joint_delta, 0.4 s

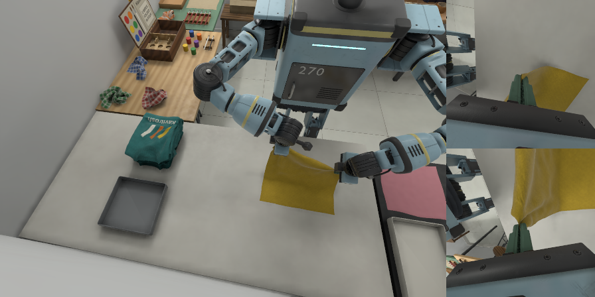R joints 98 34 -103 108 -76 83 -18, 337 -130 978, -34 0 -94, 94 -1 -34, 2. L joints 92 28 -105 94 101 -80 -26, 377 125 913, -34 -1 -94, 94 1 -34, 3. Torso joints 512. Base. Camera 837 -239 1741, -50 -13 -86, -19 98 -3

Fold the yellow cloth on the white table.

R442489484475533503478501 L450479500441554468456502 B500500500
